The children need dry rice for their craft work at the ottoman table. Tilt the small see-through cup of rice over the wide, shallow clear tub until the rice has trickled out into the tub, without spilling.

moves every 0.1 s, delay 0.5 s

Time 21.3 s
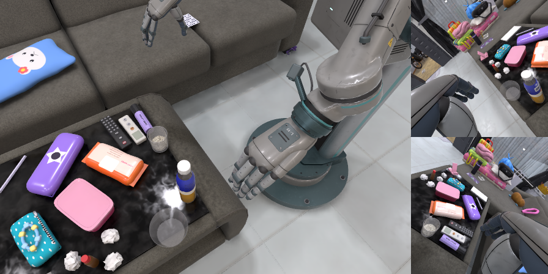C556 R474617418501600500412500453093t515490622i521603619m504605623r487605619l472601598e557516457 L527613309501600501588499547093t515510622i521397619m504395623r487394619l472398598e590514373

hold
L495501509501500501500e503498500
L487502523502499501500e508496501
L480503534502498502500e509496502
L475504541503498503500e507497502
L473507543504498504500e503499499
L472509544505498505500e500499493
L472511543506498505500e497500482
L471515542506497505500e496501456
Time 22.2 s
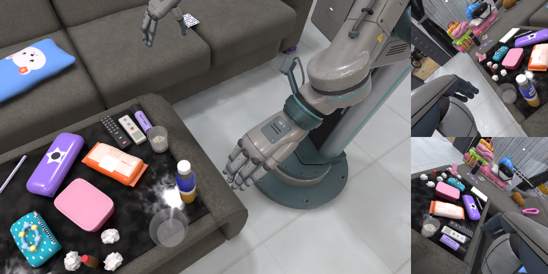C556 R474617418501600500412500453093t515490622i521603619m504605623r487605619l472601598e557516457 L522614318499600503588500548093t515510622i521397619m504395623r487394619l472398598e593513373

L471519540507497506500e492508434
L471520536508496507500e484518438
L470524533509496509500e475528450
L470529532510495510500e469537456
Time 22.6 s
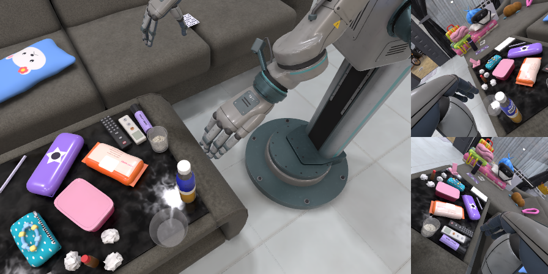C556 R474617418501600500412500453093t515490622i521603619m504605623r487605619l472601598e557516457 L510618337492599509586502551093t515510622i521397619m504395623r487394619l472398598e593512371

L472533526511494511500
L475536520512494512500
L478537514513493513500
L482536509513493513500
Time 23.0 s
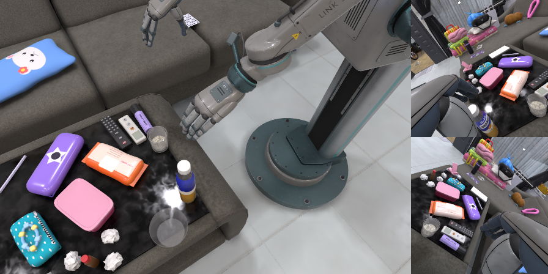C556 R474617418501600500412500453093t515490622i521603619m504605623r487605619l472601598e557516457 L497627354481596520583504556093t515510622i521397619m504395623r487394619l472398598e585520347

L486535505513494512500
L489533503513494512500
L491531501513494513500
L492528500513494513500
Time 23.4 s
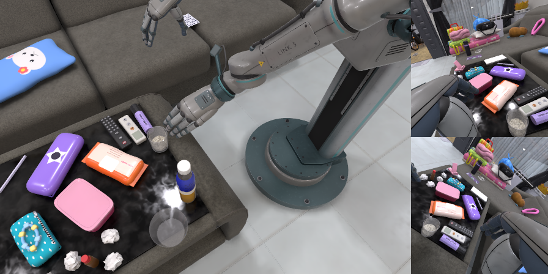C556 R474617418501600500412500453093t515490622i521603619m504605623r487605619l472601598e557516457 L485640364463586534576507565093t515510622i521397619m504395623r487394619l472398598e572540332

L494525500513494512500
L495522501513494512500
L496519501513493512500
L496515502513493512500
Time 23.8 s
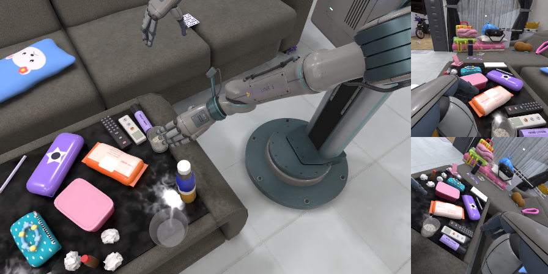C556 R474617418501600500412500453093t515490622i521603619m504605623r487605619l472601598e557516457 L478653366444570545567507574093t515510622i521397619m504395623r487394619l472398598e567561324

L497511502509495509500
L499505501504498504500
hold
hold
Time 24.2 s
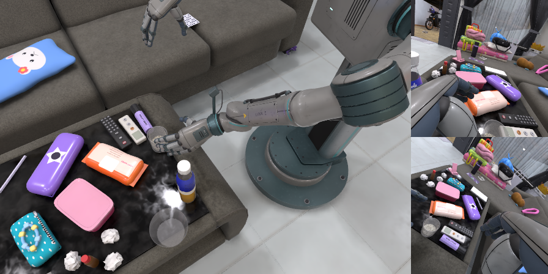C556 R474617418501600500412500453093t515490622i521603619m504605623r487605619l472601598e557516457 L475662366429549550559502581093t515510622i521397619m504395623r487394619l472398598e566579322

L499502502t500499500i500501500m500501500r500501500l500501500
L494510506t500496501i500502501r500503500l500501501
L488520511t500491501i500504501m500503500r500505500l500503502
L484526513t500499500i500499500m500501500
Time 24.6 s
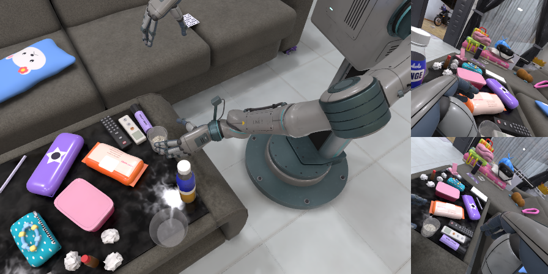C556 R474617418501600500412500453093t515490622i521603619m504605623r487605619l472601598e557516457 L474664367423538551555500584093t515510622i521397619m504395623r487394619l472398598e566585323

L482527512t500496500i500501500m500502500r500504500l500503502
L483526511t500499499i500501500m500505500
L485523511r500505500l500504502
L487519509t500497500i500501501m500505500
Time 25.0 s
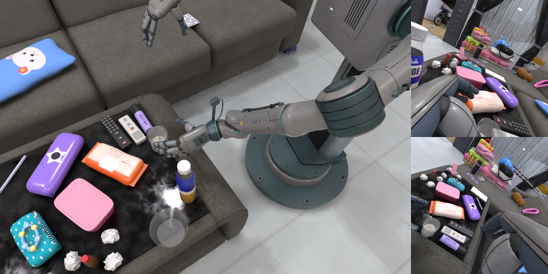C556 R474617418501600500412500453093t515490622i521603619m504605623r487605619l472601598e557516457 L471668369423539551555500583093t515506623i521399620m504396623r488398620l472400599e564589327

L490515507t500496500i500505502m500505500r500504500l500504502
L494508504t500495500i500501500m500505500r500504500l500504502
L498502501i500503501m500505500r500504500l500504502
Lt500496500i500504501m500505500r500504500l500504502
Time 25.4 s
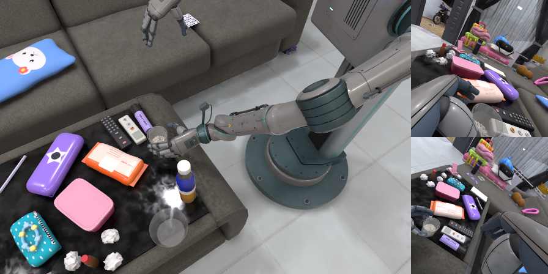C556 R474617418501600500412500453093t515490622i521603619m504605623r487605619l472601598e557516457 L464680374423539551555500583087t515503622i521400620m504401623r488402620l472403601e561600338

Lt500497500m500505500r500504500l500504501
Lt500497500i500505501m500505500r500504500l500504501
Lt500497500i500505501m500505500r500504500
Lt500497500m500505500r500505500l500499500
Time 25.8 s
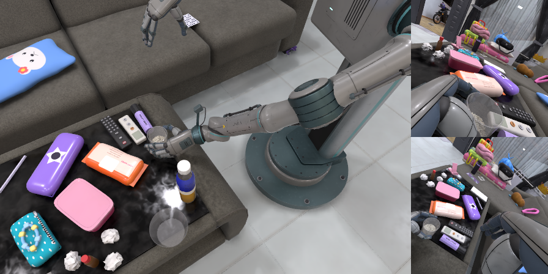C556 R474617418501600500412500453093t515490622i521603619m504605623r487605619l472601598e557516457 L461684376423539551555500584079t515498622i521403621m504407623r488408620l472409603e561605343

Lt500497500i500508501m500505500r500505500
Lt500497500i500506500m500505500r500505500l500499500
Lt499500500i500499500m500505500r500505500l500503501
Li500499500m500501500l500505501
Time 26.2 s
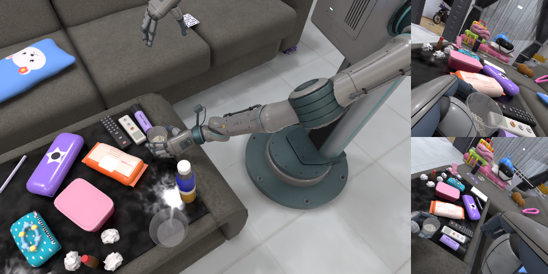C556 R474617418501600500412500453093t515490622i521603619m504605623r487605619l472601598e557516457 L461684376423539551555500584069t515494622i521409622m504413623r488413620l472413605e561605343

Lt500494500i500502501l500506502
Lt501489499i500506500m500501499
Lt501486498i500507500m500503499
L500499500m500504499r500502500
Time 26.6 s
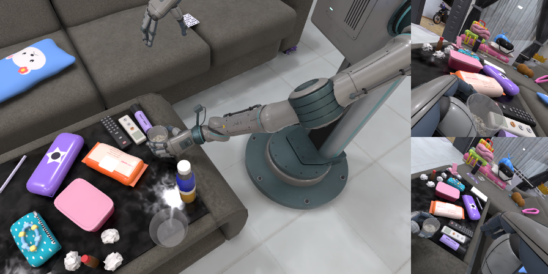C556 R474617418501600500412500453093t515490622i521603619m504605623r487605619l472601598e557516457 L461684376423539551555500584062t515493622i521414623m504418623r488419620l472413605e561605343

L500490500t499488499i500507501m500507500l500502500
L500480499
L499471498i500507500
L499464496m500505499e500474481
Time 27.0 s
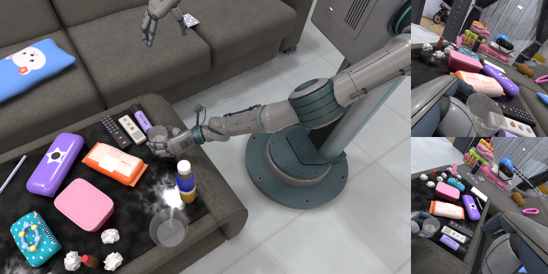C556 R474617418501600500412500453093t515490622i521603619m504605623r487605619l472601598e557516457 L461684376423539551555500584059t516490622i521415623m504417623r488419620l472418606e561605343

L498457494
L497453491500501501500
L496452485
L495453479500502500500
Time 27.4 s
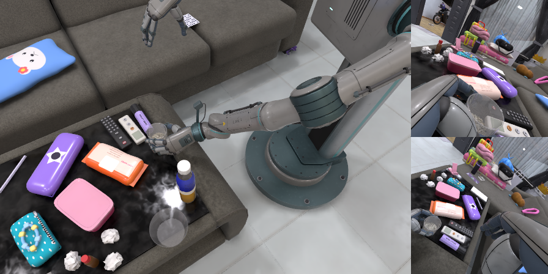C556 R474617418501600500412500453093t515490622i521603619m504605623r487605619l472601598e557516457 L461676376423539551555500584060t515491623i521415623m504418623r488420620l472420606e560598339

L495458471
L496463464500502500500
L498472457499503500500
L499480453496503499500e523491475
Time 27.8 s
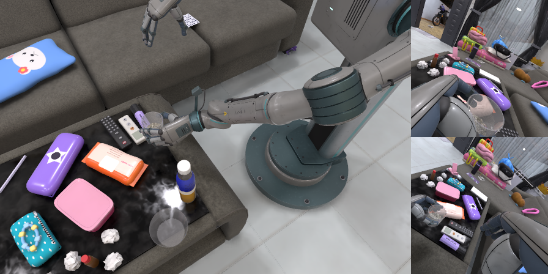C556 R474617418501600500412500453093t515490622i521603619m504605623r487605619l472601598e557516457 L460656372423538551555500583060t515491623i521415623m504418623r488420620l472420606e561584330

L502489449492502498500e521494479
L506495449489502498500e519493483
L509500450486502498500
L511504449484502498500t501486498
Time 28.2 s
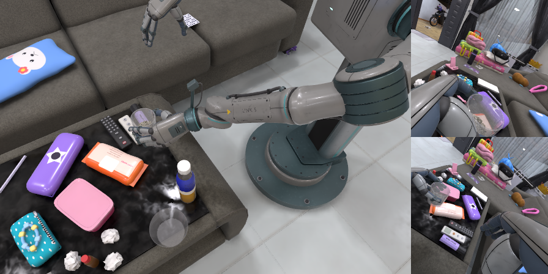C556 R474617418501600500412500453093t515490622i521603619m504605623r487605619l472601598e557516457 L458640357425539553558501581060t515491623i521415623m504418623r488420620l472420606e569573319

L512508451484501498500
L515512452484501497500
L516515455484501497500
L517517456484501498500
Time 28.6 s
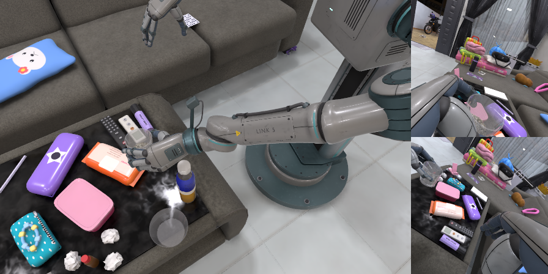C556 R474617418501600500412500453093t515490622i521603619m504605623r487605619l472601598e557516457 L460638334428549548561512578060t515491623i521415623m504418623r488420620l472420606e577570311

L518521458484501498500
L517524460484500498500
L516527464484500498500
L513528470485500498500
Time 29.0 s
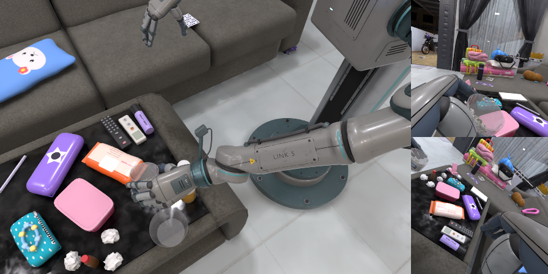C556 R474617418501600500412500453093t515490622i521603619m504605623r487605619l472601598e557516457 L466643313431562536563529572059t515491623i521415623m504418623r488420620l472420606e583571306

L510528476486500498500
L506524483488500498500
L503515491493500499500
hold
